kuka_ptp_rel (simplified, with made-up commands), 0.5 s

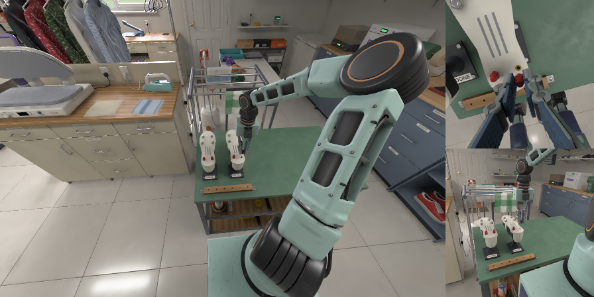R joints 45 41 56 109 -43 54 -145, 493 -24 213, -1 0 -100, -5 -100 0, 13. Torso joints 427. Base. Camera -1 127 782, 67 -6 -74, -9 -100 0

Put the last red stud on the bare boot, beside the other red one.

PTP_REL {A1 -2.06, A2 2.26, A3 -2.69, A4 0.40, A5 -2.63, A6 -2.76, A7 1.84}
GRIP(0.0)
